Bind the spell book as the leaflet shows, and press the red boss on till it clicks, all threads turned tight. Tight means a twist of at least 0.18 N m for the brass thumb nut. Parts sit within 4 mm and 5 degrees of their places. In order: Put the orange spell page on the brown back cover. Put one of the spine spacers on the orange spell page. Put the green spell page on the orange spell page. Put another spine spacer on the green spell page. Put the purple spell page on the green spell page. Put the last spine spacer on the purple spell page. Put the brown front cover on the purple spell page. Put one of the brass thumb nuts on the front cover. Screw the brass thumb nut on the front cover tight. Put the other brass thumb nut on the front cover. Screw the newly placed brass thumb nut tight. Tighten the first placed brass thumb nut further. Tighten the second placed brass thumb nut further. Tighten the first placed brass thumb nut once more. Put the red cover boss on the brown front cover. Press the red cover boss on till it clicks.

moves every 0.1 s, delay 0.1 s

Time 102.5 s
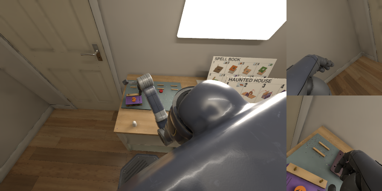C552 R498630368493600503501497600015t517525607i518568608m506543574r490540566l479539560e535630291 L380580223487593534591525466096t515512623i521394624m504394625r487393622l472396602e417611170 E459552

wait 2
Rt500500501i499501502m500500501
Rt500494509i499509511m499501512
Rt500481517i501523517m498514535
Rt500471516i505532514m499537547
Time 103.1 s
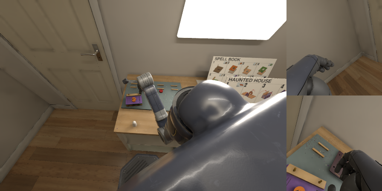C552 R498630369493600503501497600021t518522612i516574616m506543581r490540566l479539560e535630291 L380580223487593534591525466096t515512623i521394624m504394625r487393622l472396602e418611170 E459552

Rt499469508i504525506m501558538
Rt499481501i505511500m502545518
Rt498490498i503505499m502528502
Rm500512499
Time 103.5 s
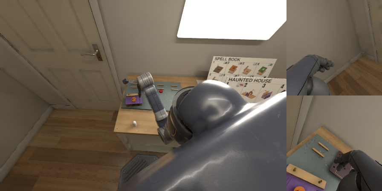C552 R498630369493600503501497600095t517490624i522603625m506598626r490540566l479539560e535630291 L380580223487593534591525466096t515512623i521394624m504394625r487393622l472396602e418611170 E459552

Rm500507499
R502498502502496500500t499501500i501501500m500502500
R504494506506488500500
R507493510511481500500
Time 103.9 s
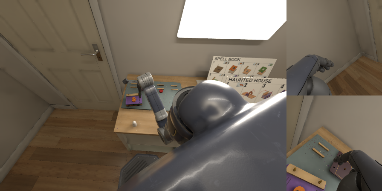C552 R498629369493600505496495600096t515489623i524604625m506606625r490540566l479539560e535630290 L380580223487593534591525466096t515512623i521394624m504394625r487393622l472396602e418611170 E459552

R510494515514474500500
R512496519514470498500
R513498521513469496500
R513501523510469494500
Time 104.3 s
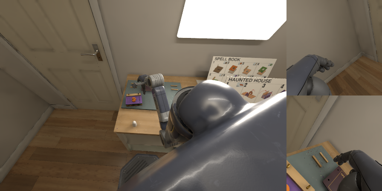C552 R502627377490597520458478588096t515489623i524605625m506605625r490540566l479539560e537630287 L380580223487593534591525466096t515512623i521394624m504394625r487393622l472396602e417611170 E459552

R513504525506468492500
R513506525502467490500
R512508524497467490500e521479550
R511511523492468490500
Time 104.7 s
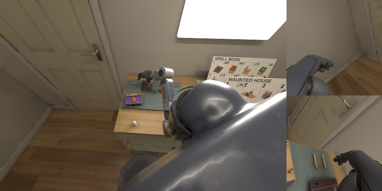C552 R508629388492597522419481556096t515489623i524605625m506605625r490540566l479539560e544624305 L380580223487593534591525466096t515512623i521394624m504394625r487393622l472396602e417611170 E459552

R511516523489470491500
R509519519489474493500
R506520513491480495500
R504515507494487497500
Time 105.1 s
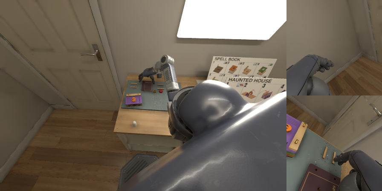C552 R512637396498600504402498518096t515489623i524605625m506605625r490540566l479539560e549611324 L380580223487593534591525466096t515512623i521394624m504394625r487393622l472396602e418611170 E459552

R502507502
hold
hold
hold
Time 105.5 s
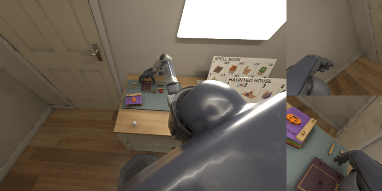C552 R513640398500600500401500510096t515489623i524605625m506605625r490540566l479539560e549609326 L380580223487593534591525466096t515512623i521394624m504394625r487393622l472396602e418611170 E459552

hold
R499509500500500500500
R498518500
R499517499
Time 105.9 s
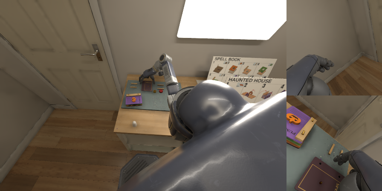C552 R513643398500600500401500511096t515489623i524605625m506605625r490540566l479539560e548610326 L380580223487593534591525466096t515512623i521394624m504394625r487393622l472396602e418611170 E459552

R500510499
R500506499
R500504499
R501502499
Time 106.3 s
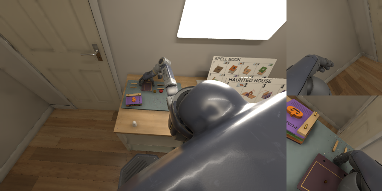C552 R512647398500600500401500511096t515489623i524605625m506605625r490540566l479539560e548611325 L380580223487593534591525466096t515512623i521394624m504394625r487393622l472396602e418611170 E459552

hold
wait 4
R500499499
hold
R500499499
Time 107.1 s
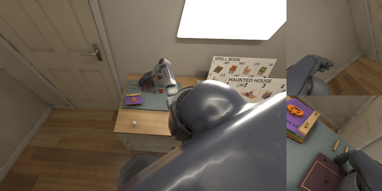C552 R512648398500600500401500511096t515489623i524605625m506605625r490540566l479539560e548611325 L380580223487593534591525466096t515512623i521394624m504394625r487393622l472396602e418611170 E459552

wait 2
Rt500509501i500494501m500495500
hold
Rt500508501i500494501m500495500
Rt500506500i500496500m500495500
Rt500500501i500501500m500495500
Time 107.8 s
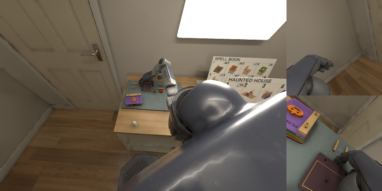C552 R512648398500600500401500511087t515497624i524599626m506600625r490540566l479539560e548611325 L380580223487593534591525466096t515512623i521394624m504394625r487393622l472396602e418611170 E459552

Rt500501500i500501500m499500500
Rt500509501i500497501m500498500r500500499l500500499
Rt500517501i499493501m500495500r500500497l501500497
Rt500520501i499490502m500491501
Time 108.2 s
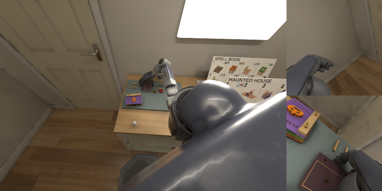C552 R512648398500600500401500511086t515498625i524599626m506599625r490540565l479539559e548611325 L380580223487593534591525466096t515512623i521394624m504394625r487393622l472396602e418611170 E459552

Rm500490500r500500497
Rr500500497l501500497
hold
Rr500500497
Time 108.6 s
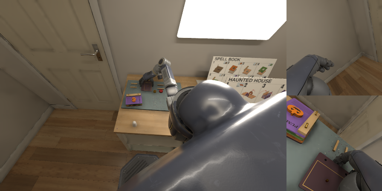C552 R512648398500600500401500511084t515499625i524599626m506599625r491540562l479539556e548611325 L380580223487593534591525466096t515512623i521394624m504394625r487393622l472396602e418611170 E459552

Rr500500497l500500498
hold
R500498499
R500495499r499501498l500501499
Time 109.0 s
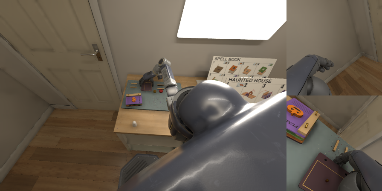C552 R512647398500600500401500511084t515499625i524599626m506598625r491540558l479539553e548611325 L380580223487593534591525466096t515512623i521394624m504394625r487393622l472396602e418611170 E459552

R501492499
R501490499
R500486499r500501499l500501499
R500481499
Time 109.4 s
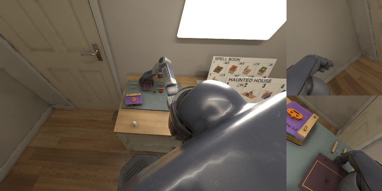C552 R512643397500600500401500511084t515499625i524599626m506598625r490541557l479540552e548610325 L380580223487593534591525466096t515512623i521394624m504394625r487393622l472396602e418611170 E459552

R501478500
R501478499r500502499l500501499
R500483499
hold
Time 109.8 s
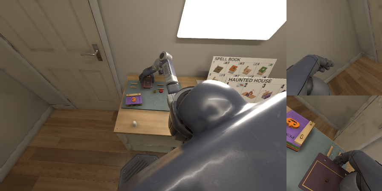C552 R512635398500600500401500511084t515499625i524599626m506598625r490543556l478542551e548608327 L380580223487593534591525466096t515512623i521394624m504394625r487393622l472396602e418611170 E459552

R500498499
hold
hold
R497497494500507500500
R493494487500516500500
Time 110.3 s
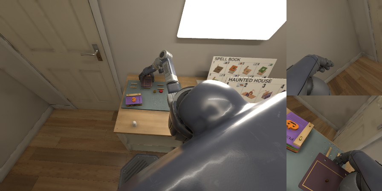C552 R512634397500600500401500515084t515499625i524599626m506598625r490543556l478542551e548609326 L380580223487593534591525466096t515512623i521394624m504394625r487393622l472396602e418611170 E459552

R490493481500523500500
R487494476500528501500e496525469
R485496474500530501500
R484497473500530501500
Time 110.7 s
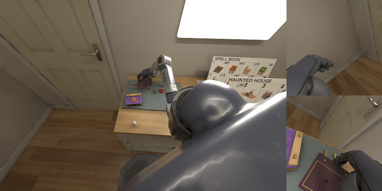C552 R506632388499600500415499552084t515499625i524599626m506598625r490543556l478542551e546620313 L380580223487593534591525466096t515512623i521394624m504394625r487393622l472396602e417611170 E459552

R484498473499530500500
R484499473499530500500
R485500474499530501500
R485502474499530501500
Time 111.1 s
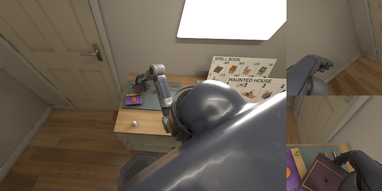C552 R499632376498600500446499584084t515499625i524599626m506598625r490543556l478542551e539627300 L380580223487593534591525466096t515512623i521394624m504394625r487393622l472396602e418611170 E459552

R485503474499530500500
R486504476499529500500
R490505481500524500500
R494506487500517500500
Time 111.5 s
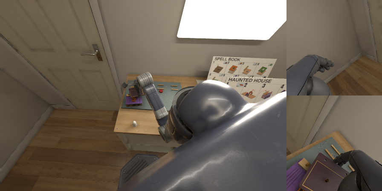C552 R492634366498600500485500599084t515499625i524599626m506598625r490543556l478542551e535630291 L380580223487593534591525466096t515512623i521394624m504394625r487393622l472396602e418611170 E459552

R498504494500509500500
R500501499
hold
hold
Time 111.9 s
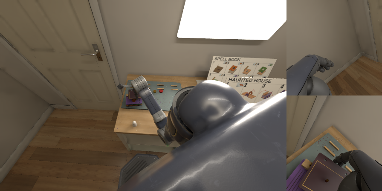C552 R491635365498600500493500600084t515499625i524599626m506598625r490543556l478542551e535630290 L380580223487593534591525466096t515512623i521394624m504394625r487393622l472396602e418611170 E459552

hold
hold
R498500496
R495500492
R492500488
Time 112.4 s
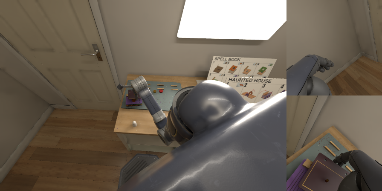C552 R490635363498600500493500600084t515499625i524599626m506598625r490543556l478542551e535630290 L380580223487593534591525466096t515512623i521394624m504394625r487393622l472396602e418611170 E459552

R491501487
R492501488
R495500492
R498500496
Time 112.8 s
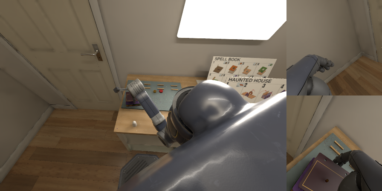C552 R486635359498600500493500600084t515499625i524599626m506598625r490543556l478542551e534630288 L380580223487593534591525466096t515512623i521394624m504394625r487393622l472396602e418611170 E459552

hold
hold
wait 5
R501500500500500501500
R501501500
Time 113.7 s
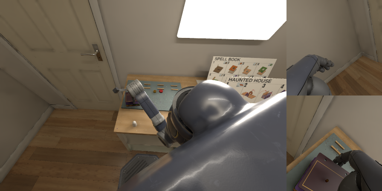C552 R486635359497600500493500600084t515499625i524599626m506598625r490543556l478542551e534630288 L380580223487593534591525466096t515512623i521394624m504394625r487393622l472396602e418611170 E459552

R501502500
hold
R501501500
R501501500
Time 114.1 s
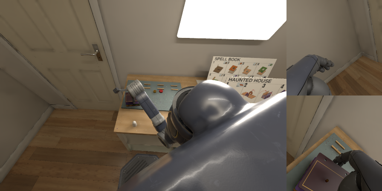C552 R486636359497600500493500600084t515499625i524599626m506598625r490543556l478542551e534630287 L380580223487593534591525466096t515512623i521394624m504394625r487393622l472396602e418611170 E459552

R501501500
R501501499
R501501499500499500500
R501501500
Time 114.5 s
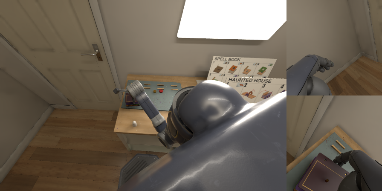C552 R486637359497600500492500600084t515499625i524599626m506598625r490543556l478542551e534631287 L380580223487593534591525466096t515512623i521394624m504394625r487393622l472396602e418611170 E459552

R501501500500501500500
R501501500500502500500
hold
R501501499500499500500
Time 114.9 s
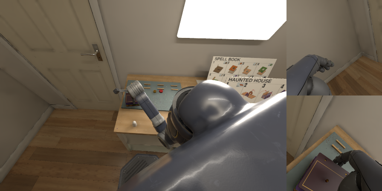C552 R486637359497600500494500600084t515499625i524599626m506598625r490543556l478542551e534631287 L380580223487593534591525466096t515512623i521394624m504394625r487393622l472396602e418611170 E459552

hold
hold
hold
R501502500
R501504500
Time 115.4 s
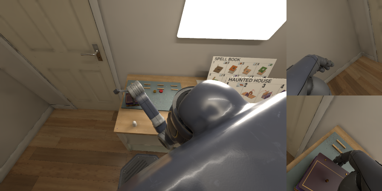C552 R486638359497600500493500600084t515499625i524599626m506598625r490543556l478542551e534631286 L380580223487593534591525466096t515512623i521394624m504394625r487393622l472396602e418611170 E459552

R501505500
R501504500
hold
Rt501516500i500492500
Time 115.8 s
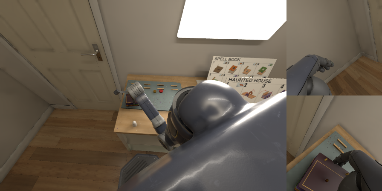C552 R486640359498600500493500600078t515503625i524596627m506596625r490543556l478542551e535631285 L380580223487593534591525466096t515512623i521394624m504394625r487393622l472396602e418611170 E459552

hold
R501500499
Rm500492500
Rt500510500i499495501m500495500
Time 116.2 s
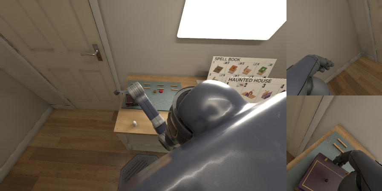C552 R486640359498600500493500600079t515502625i524596626m506597625r490543556l478542551e535631284 L380580223487593534591525466096t515512623i521394624m504394625r487393622l472396602e418611170 E459552

R501500500t500501500i500499500m500499500
Rt500498500i500501500m500501500
Rt500497500i500502500m500502500
Rt500495500i500505500m500505500r500499501l500499501
